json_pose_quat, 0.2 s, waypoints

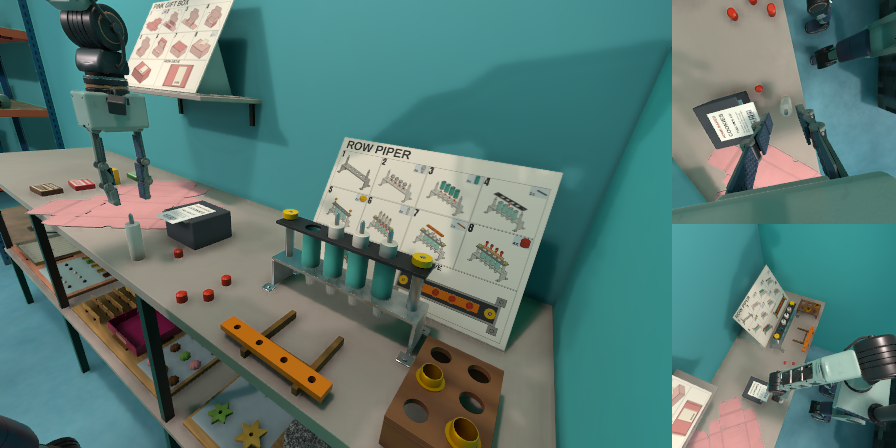R 355 201 959, 1 -1 -100, -100 1 -1, 44. Base. Camera 89 -453 1165, 79 48 -39, 54 -83 8
{"arm": {"position": [0.355, 0.201, 0.959], "rotation": [0.002, 0.702, -0.712, 0.006], "gripper": 0.044}, "base": [0.000, 0.000, 0.000]}

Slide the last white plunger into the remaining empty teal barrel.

{"arm": {"position": [0.352, 0.211, 0.953], "rotation": [-0.001, 0.702, -0.712, 0.001]}}
